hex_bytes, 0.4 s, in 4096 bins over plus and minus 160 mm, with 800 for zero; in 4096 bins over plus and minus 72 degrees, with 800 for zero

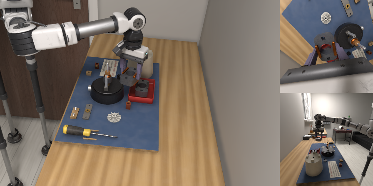R 14 646 950, 0 100 -1, -90 1 43, 56. Base. Camera 827, 5 61 79, 100 -8 0

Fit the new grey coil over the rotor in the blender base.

6FBBFF5DC7FD7FF65E94B800800800
